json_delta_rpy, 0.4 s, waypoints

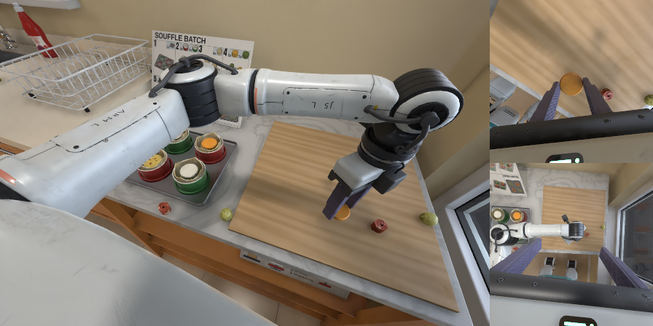R 348 -51 536, 34 0 -94, 0 -100 0, 128. L 420 -71 85, 0 0 -100, 78 -63 0, 51. Head 25 48. Camera 141 33 464, 61 28 -74, 42 -91 0

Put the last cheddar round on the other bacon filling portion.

{"right": {"position": {"x": 0.0, "y": 0.1, "z": 0.0}}, "left": {"position": {"x": -6.9, "y": 81.1, "z": 24.7}, "rotation": {"roll": 0.1, "pitch": 0.1, "yaw": 0.0}, "grip": 0.38}, "head": {"pan": -0.1, "tilt": 0.0}}
